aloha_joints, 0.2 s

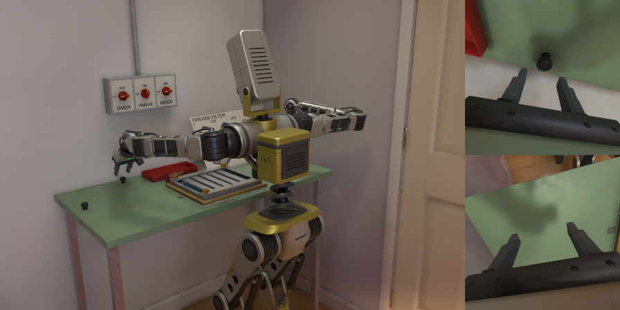R joints 102 104 -89 136 -83 101 34, 248 -379 127, 0 0 -100, 2 100 0, 80. L joints 84 27 -90 47 73 -56 -151, 708 262 56, 53 3 -85, -5 100 0, 51. Torso joints 386. Base. Camera -1091 1067 652, 75 -61 -27, -64 -77 -3
[1.464, 0.466, -1.564, 0.824, 1.269, -0.974, -2.637, 0.47, 1.775, 1.806, -1.550, 2.373, -1.445, 1.761, 0.601, 0.72, 0.386, 0.000, 0.000, 0.000]

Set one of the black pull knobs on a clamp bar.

[1.433, 0.457, -1.563, 0.806, 1.257, -0.941, -2.636, 0.47, 1.775, 1.807, -1.550, 2.374, -1.445, 1.761, 0.601, 0.72, 0.386, 0.000, 0.000, 0.000]
